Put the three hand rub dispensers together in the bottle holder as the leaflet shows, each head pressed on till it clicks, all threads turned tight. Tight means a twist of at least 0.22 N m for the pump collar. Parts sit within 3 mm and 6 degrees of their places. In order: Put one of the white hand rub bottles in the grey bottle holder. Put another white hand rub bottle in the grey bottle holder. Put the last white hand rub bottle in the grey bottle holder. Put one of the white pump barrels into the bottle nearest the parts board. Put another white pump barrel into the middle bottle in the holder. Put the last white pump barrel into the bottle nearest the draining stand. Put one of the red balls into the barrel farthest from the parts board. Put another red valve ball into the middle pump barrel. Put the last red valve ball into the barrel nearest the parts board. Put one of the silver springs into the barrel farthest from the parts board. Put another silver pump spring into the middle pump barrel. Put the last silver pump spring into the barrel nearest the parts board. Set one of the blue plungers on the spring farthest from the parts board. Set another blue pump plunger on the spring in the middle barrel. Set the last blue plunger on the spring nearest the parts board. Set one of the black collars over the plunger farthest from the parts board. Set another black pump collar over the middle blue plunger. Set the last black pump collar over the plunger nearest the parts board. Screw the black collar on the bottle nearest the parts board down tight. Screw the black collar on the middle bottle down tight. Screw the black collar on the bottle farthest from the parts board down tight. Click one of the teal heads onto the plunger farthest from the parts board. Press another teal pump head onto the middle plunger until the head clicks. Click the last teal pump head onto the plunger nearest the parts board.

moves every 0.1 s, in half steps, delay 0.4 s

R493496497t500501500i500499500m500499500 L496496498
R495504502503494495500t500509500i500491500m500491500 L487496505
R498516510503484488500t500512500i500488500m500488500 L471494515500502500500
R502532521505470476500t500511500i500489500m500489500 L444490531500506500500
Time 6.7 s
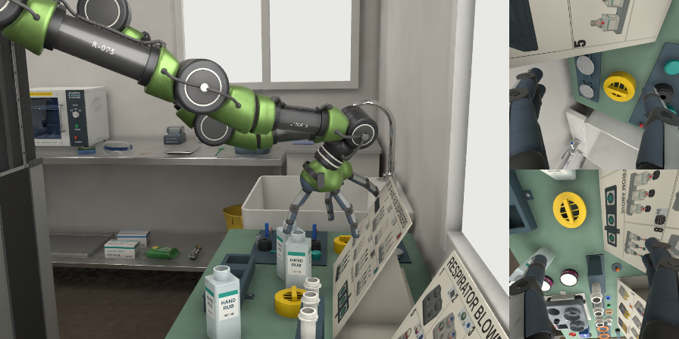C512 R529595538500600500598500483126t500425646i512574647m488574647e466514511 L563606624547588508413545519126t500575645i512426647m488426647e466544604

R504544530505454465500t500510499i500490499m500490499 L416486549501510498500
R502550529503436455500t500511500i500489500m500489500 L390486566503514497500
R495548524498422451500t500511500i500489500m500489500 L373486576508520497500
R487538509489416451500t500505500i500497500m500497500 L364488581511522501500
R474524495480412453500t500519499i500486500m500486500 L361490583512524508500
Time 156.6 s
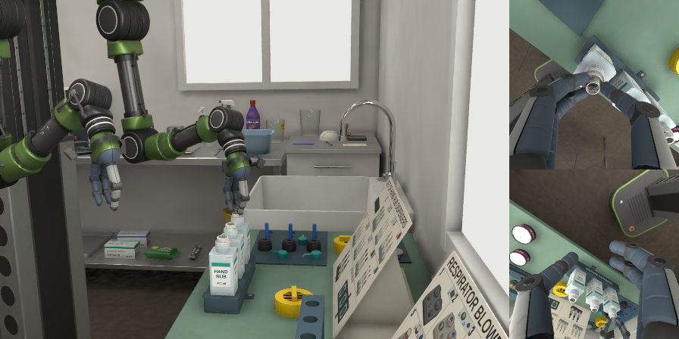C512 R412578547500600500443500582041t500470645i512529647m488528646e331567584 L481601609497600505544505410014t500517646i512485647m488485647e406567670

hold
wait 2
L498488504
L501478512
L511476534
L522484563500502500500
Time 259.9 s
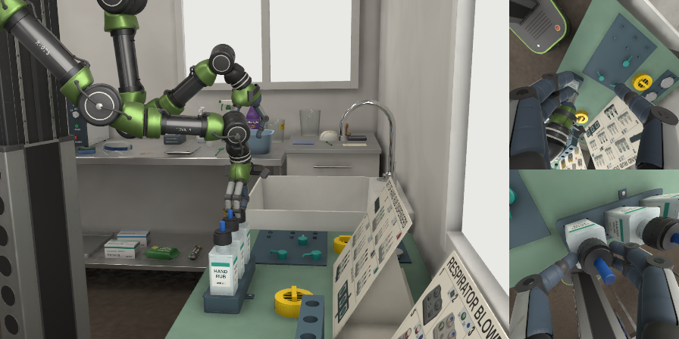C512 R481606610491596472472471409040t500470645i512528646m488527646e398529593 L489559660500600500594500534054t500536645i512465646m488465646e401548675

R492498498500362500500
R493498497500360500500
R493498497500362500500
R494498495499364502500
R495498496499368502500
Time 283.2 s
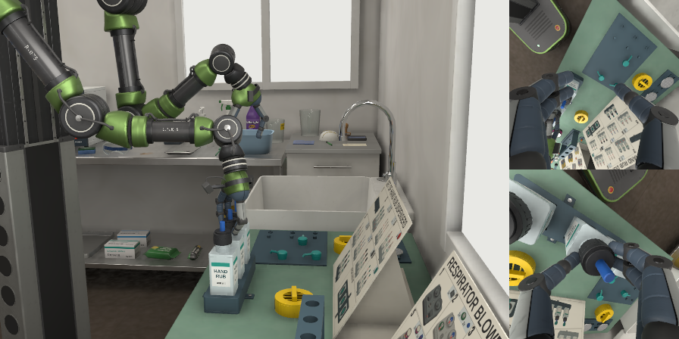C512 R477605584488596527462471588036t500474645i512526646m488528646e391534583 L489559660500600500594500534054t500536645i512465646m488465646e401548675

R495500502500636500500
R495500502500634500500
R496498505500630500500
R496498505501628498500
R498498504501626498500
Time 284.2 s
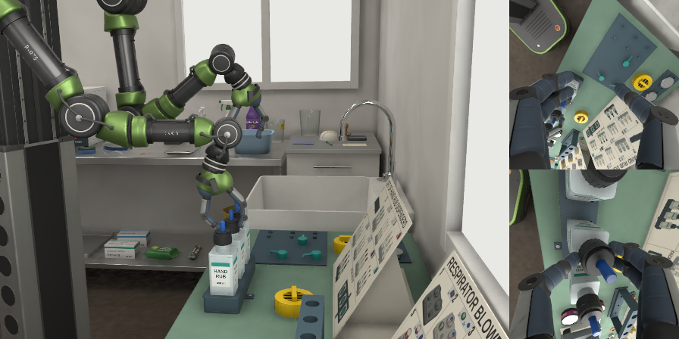C512 R476606585529596498596471496036t500474645i512526646m488528646e391534583 L489559660500600500594500534054t500536645i512465646m488465646e401548675

R502500501501638498500
R503500499501640498500
R503500499501638498500
R501500498498626499500
R501500498498608499500
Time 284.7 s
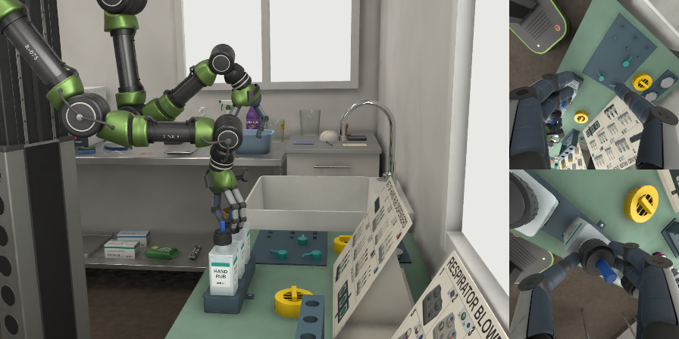C512 R477606586515596474550471418036t500474645i512526646m488528646e392534583 L489559660500600500594500534054t500536645i512465646m488465646e401548675

R498498499498570499500
hold
hold
R496498498
hold
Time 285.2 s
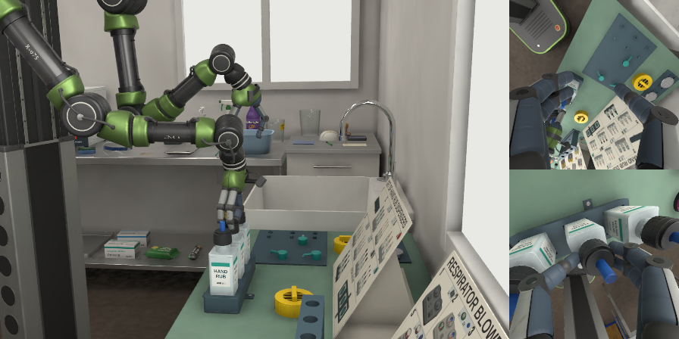C512 R478606585490595472469470410036t500474645i512526646m488528646e392534583 L489559660500600500594500534054t500536645i512465646m488465646e401548675

R496498498500500500500t500512496i500490497m500489497
Rt500504499i500496499m500496499
R496496498t500499500i500501500m500501500
R498496499498496499500t500498500i500502500m500502500
R498498499498488499500t500497500i500504500m500504500
R496498500500466500500t500496500i500504500m500504500
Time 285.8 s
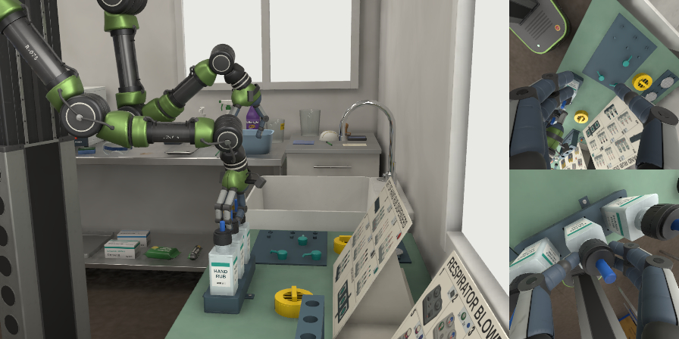C512 R477606586486596474456471415036t500474645i512526646m488528646e392534583 L489559660500600500594500534054t500536645i512465646m488465646e401548675

R493498501500438500500t500495500i500504500m500504500
R491498500500406500500m500502500
R491498500500382500500i500502500
R492498498500368500500
R492498498499364502500
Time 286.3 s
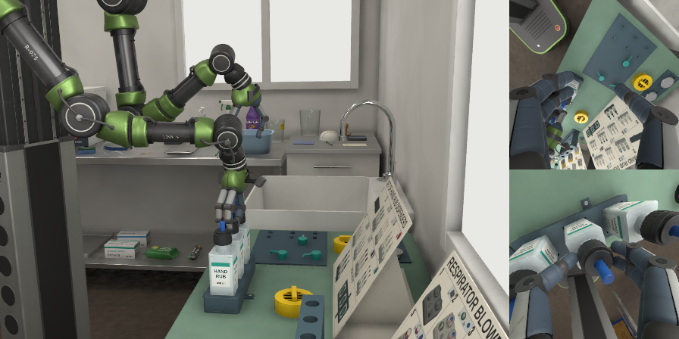C512 R477606585489596473463470412043t500470645i512530646m488531646e391534583 L489559660500600500594500534054t500536645i512465646m488465646e401548675

R493500497501364503500
R495500497501366503500
R495498496501370503500
R495498496500372500500
R495498496500374500500
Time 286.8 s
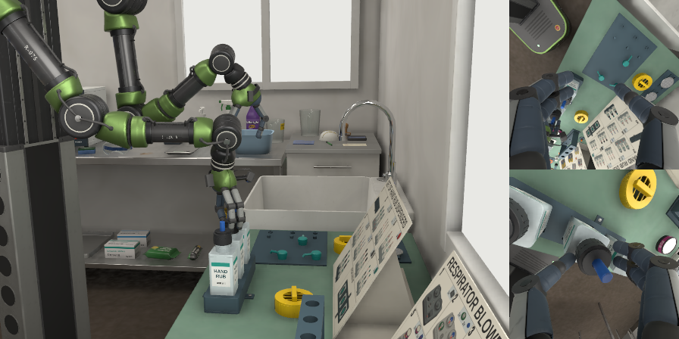C512 R477606585516595474550470419049t500466645i512533646m488533646e391534583 L489559660500600500594500534054t500536645i512465646m488465646e401548675

R495498496500374500500
R497498497499374502500
R498498495499374502500
R500498496499372502500
R500498496499368502500
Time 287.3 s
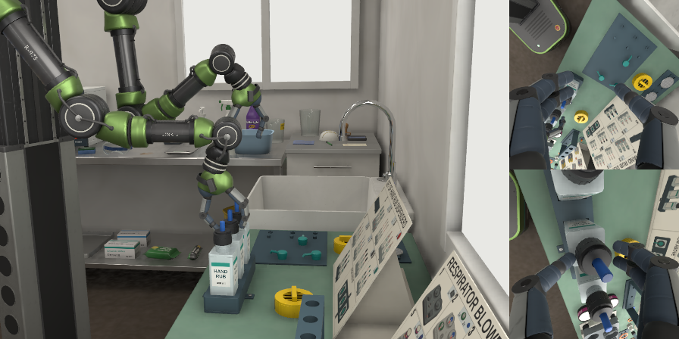C512 R477606585530595498595470496049t500466645i512533646m488533646e391534583 L489559660500600500594500534054t500536645i512465646m488465646e401548675

R499498497500366500500
R501500498500364500500
R501500498500362500500
R503498499498360499500
R503498499498362499500
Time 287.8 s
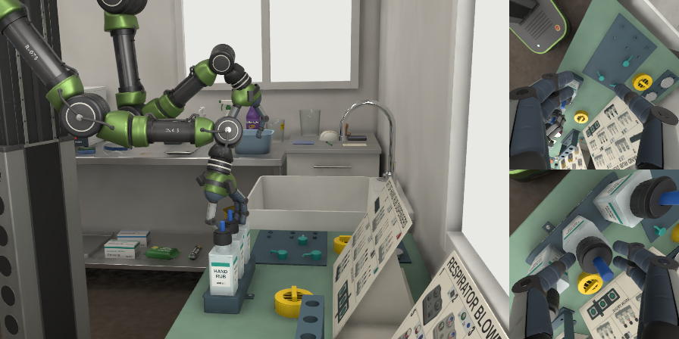C512 R477606584518596523558471576049t500466645i512533646m488533646e392534583 L489559660500600500594500534054t500536645i512465646m488465646e401548675

R502498501498364499500
R502498501498378499500
R499498502500398500500
R497498501501434498500
hold
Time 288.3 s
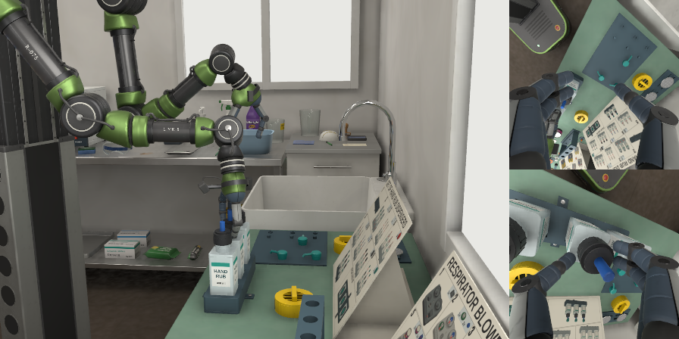C512 R477606584491596528473470592049t500466645i512533646m488533646e392534583 L489559660500600500594500534054t500536645i512465646m488465646e401548675

R496500498
R498498499500498500500
R498498499
hold
hold
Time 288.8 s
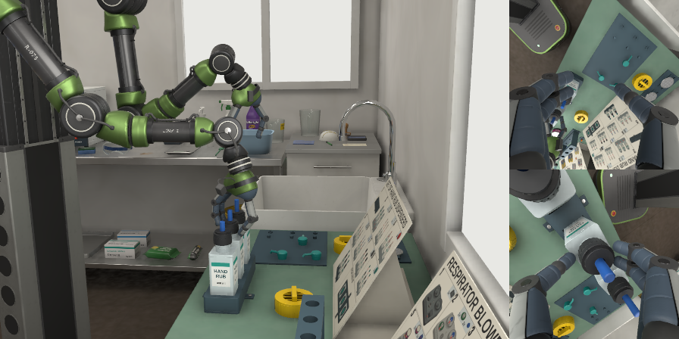C512 R478606584476596516421471554049t500466645i512533646m488533646e392534583 L489559660500600500594500534054t500536645i512465646m488465646e401548675

hold
hold
R496498500
hold
R497498501
hold
hold
Rt500504500i500495500m500495500
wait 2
Rt500504500i500495500m500495500
